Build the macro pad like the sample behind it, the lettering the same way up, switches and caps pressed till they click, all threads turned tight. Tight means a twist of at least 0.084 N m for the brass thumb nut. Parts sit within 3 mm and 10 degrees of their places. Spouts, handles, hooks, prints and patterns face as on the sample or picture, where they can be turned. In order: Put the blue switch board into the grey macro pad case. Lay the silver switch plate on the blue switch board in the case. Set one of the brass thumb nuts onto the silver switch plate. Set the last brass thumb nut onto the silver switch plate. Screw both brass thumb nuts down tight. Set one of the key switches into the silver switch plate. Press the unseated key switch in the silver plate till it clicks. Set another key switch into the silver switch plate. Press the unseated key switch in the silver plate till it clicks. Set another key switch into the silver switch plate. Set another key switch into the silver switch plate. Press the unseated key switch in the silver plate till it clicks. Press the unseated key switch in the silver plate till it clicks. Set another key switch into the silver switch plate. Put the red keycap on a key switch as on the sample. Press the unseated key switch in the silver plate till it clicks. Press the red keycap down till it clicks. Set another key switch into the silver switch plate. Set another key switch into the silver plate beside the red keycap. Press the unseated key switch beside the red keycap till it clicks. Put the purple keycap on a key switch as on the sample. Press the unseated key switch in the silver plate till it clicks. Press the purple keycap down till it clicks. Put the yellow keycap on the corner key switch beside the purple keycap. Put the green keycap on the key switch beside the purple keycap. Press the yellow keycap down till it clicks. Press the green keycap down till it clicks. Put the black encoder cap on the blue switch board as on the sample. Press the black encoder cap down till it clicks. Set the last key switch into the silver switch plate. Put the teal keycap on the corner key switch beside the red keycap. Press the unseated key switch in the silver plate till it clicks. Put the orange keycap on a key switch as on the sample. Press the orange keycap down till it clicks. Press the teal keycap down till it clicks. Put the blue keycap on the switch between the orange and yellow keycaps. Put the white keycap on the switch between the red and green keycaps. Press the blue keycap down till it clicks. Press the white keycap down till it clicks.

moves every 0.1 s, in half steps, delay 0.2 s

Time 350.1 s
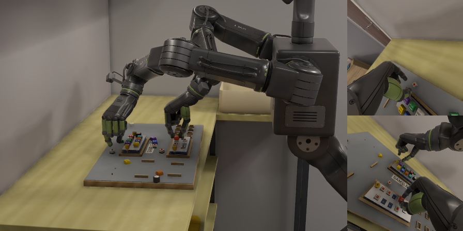C515 R502629683501600502400500509002t515535624i516559626m507545565r490543557l478541552e526547748 L455627664500600499558501582013t515473625i515433626m506456574r490460566l479461560e503558620

Rt500497500i499503500
R501498498t500495500i499505500
Rt500495500i500504499m500498503r500498503l500499502
Rt500498500i500502499m500499505r500498504l501498505
Rm499501504r500499503
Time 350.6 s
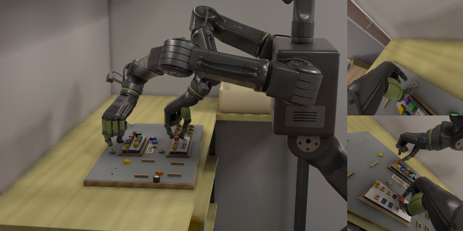C515 R502630683501600502400500509008t515531624i515564626m507545565r490542558l478541552e526548748 L455627664500600499558501582013t515473625i515433626m506456574r490460566l479461560e503558620

Ri500499500m499501504r500500502l500500503
Rm499501503r500500502l500500502
R501494498m500500502r500500502 L500500500500502500500
R501488498m500500502r500500502l501499502 L495514506500506500500
R497486500497502500500r500500502 L488526511499510502500
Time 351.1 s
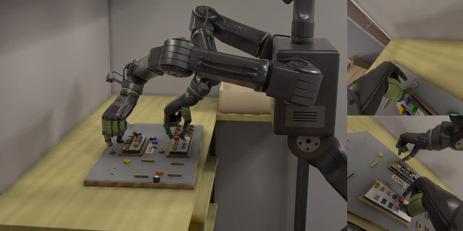C515 R502630683501600502400500509010t515530624i515564625m506544571r490541563l478540558e526548748 L455627664500600499558501582013t515473625i515433626m506456574r490460566l479461560e503558620

R485488503492502501500m500500502r500500502 L491528508500508503500
R472490503486500501500 L497522503t500493500i500506500
R479502500489500501500m500499501 L503514500
R492514501494500501500 L503506500500500500500t500493500i501506500
R500522500497500500500 Lt500494500i501506500
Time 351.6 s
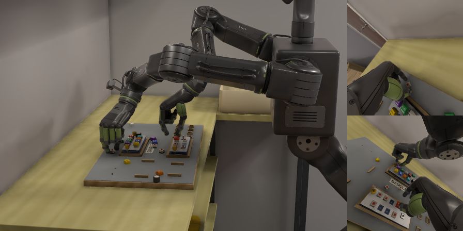C515 R498627683500600495401501510009t515530624i515564625m506544574r490541565l479539559e528548752 L453633666499600499562501578008t515469625i515436626m506457574r490460566l479461560e503562622

R503530500 Lt500494500i501506500
R502530501 Lt500497499i500503499
Rt501498501 L498498499t501493497i501507497m500500498r500500498l500500498
R502530501 L497482497t501492497i501508497m500500497r500500497l501500497
R504528501 L500462497500502500500t500490497i501509497m500500497e504470495
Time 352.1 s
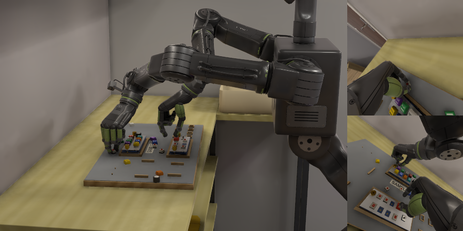C515 R498629682500600492400501510008t514531623i515564625m506543574r490541565l479539559e528550754 L453634666499600499562501578001t515465625i516441626m506457574r490460566l479461560e503563622

R504510501t502498502 L511450493500510500500m500500497r500500497l501499497
R502492501502498501500 L524448484500518500500m500500497r500500497
R496484499503486503500t501497502e509486511 L543456471500530500500t501491498m500500497r500500497l500500498
R495482496503472503500t500498500e514486517 L565462460500544500500m500500497r500500497l500500498
R491486495502456501500t500500499e520496529 L581470453500554500500
